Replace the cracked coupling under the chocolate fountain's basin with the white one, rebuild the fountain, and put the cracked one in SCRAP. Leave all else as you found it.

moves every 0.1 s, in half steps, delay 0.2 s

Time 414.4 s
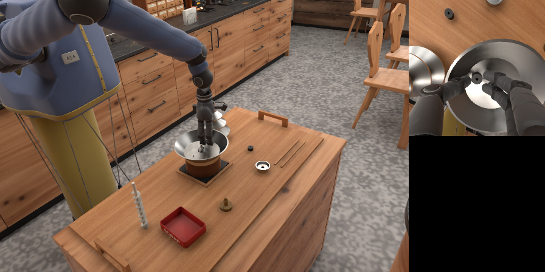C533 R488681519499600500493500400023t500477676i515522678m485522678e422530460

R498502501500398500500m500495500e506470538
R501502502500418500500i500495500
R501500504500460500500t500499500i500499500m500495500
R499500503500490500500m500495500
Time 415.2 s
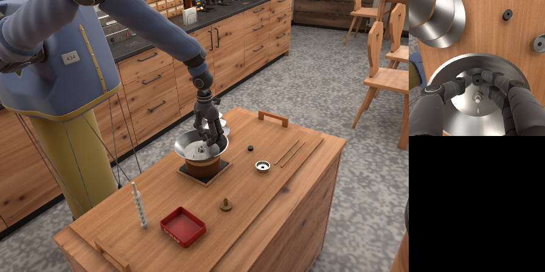C533 R488683519500600500570500428017t500478676i515519678m485516678e423521469

R498498501500602500500t500506498i500494498m500495498
R499500503500602500500t500508497i500493497e500540468
R499498503500602500500i500494498
R498498501500602500500m500498499
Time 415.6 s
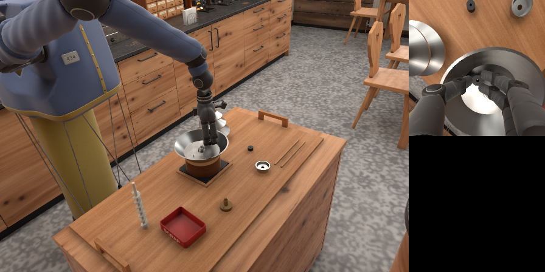C533 R488683519500600501510501400014t500480676i515517678m485514677e423528462

R498498501500600500500
R498498501498596501500e499538479
R498498501498596501500
R496498501500598500500e500538481
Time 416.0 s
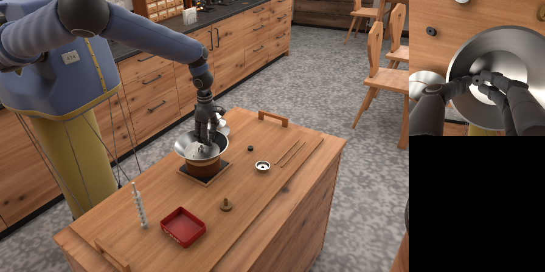C533 R489683519500600501438500422013t500479676i515516678m485513677e422536455

R496498499500596500500
R496498499500596500500
R496500499500598500500i500496499m500499500e499538484
R496500499500598500500
